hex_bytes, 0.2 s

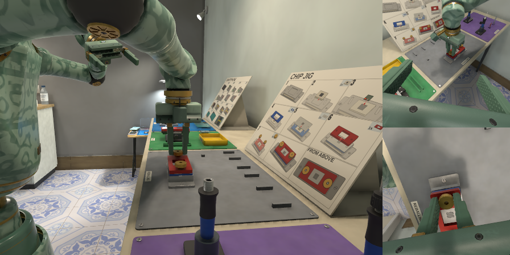R -32 168 585, 0 100 0, 99 0 17, 24. L -230 -60 772, 68 50 -54, -69 21 -69, 110. Camera 220, 0 18 98, 100 -2 0

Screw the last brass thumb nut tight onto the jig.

8018048017FD803D94D518008007FF800800800000
